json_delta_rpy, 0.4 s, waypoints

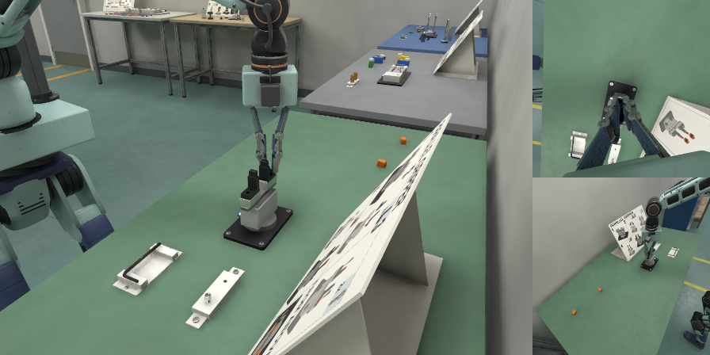R 591 247 122, 0 0 -100, 78 62 0, 9. Base. Camera 995 -299 455, -53 70 -48, 80 60 0

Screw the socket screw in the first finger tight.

{"arm": {"position": {"x": 1.7, "y": 0.9, "z": 0.1}, "rotation": {"roll": 0.0, "pitch": 0.1, "yaw": -27.5}, "grip": 0.00}}
